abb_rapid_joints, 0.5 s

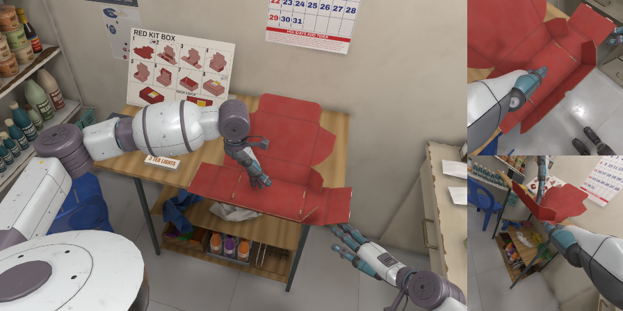R joints 98 97 -80 114 121 -29 -45, 601 -475 800, 18 15 -97, 76 60 24, 35, tips 72 128 92, 38 177 119, 7 189 126. L joints 121 19 -79 90 91 -94 58, 676 -107 899, -63 5 -78, -75 25 62, 36, tips 73 -128 92, 38 -178 119, 6 -190 125. Torso joints 295. Base. Camera 75 -253 1720, 67 18 -72, 28 -96 2
T_ROB_R: MoveAbsJ [98.1,97.3,-80.0,114.3,120.8,-28.8,-44.6], vmax, fine, tool0;
T_ROB_R: g_MoveTo 34.9;
T_ROB_R: Set_thumb [72.3,127.9,91.7];
T_ROB_R: Set_index [37.9,177.4,119.4];
T_ROB_R: Set_middle [6.7,189.1,126.5];
T_ROB_L: MoveAbsJ [120.9,18.5,-79.3,90.2,90.6,-94.4,58.3], vmax, fine, tool0;
T_ROB_L: g_MoveTo 35.5;
T_ROB_L: Set_thumb [72.5,-127.8,91.6];
T_ROB_L: Set_index [38.0,-177.5,119.4];
T_ROB_L: Set_middle [6.3,-189.9,124.9];
Set_torso [294.7];
Set_base [0.0,0.0,0.0];

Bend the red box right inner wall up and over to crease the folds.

T_ROB_R: MoveAbsJ [102.2,90.5,-72.0,110.2,124.1,-45.0,-48.0], vmax, fine, tool0;
T_ROB_R: g_MoveTo 35.2;
T_ROB_R: Set_thumb [72.9,128.5,90.9];
T_ROB_R: Set_index [38.0,177.5,119.2];
T_ROB_R: Set_middle [6.2,189.4,125.4];
T_ROB_L: MoveAbsJ [119.6,17.1,-79.7,85.9,95.1,-97.5,56.7], vmax, fine, tool0;
T_ROB_L: g_MoveTo 20.2;
T_ROB_L: Set_middle [3.3,-170.7,143.1];
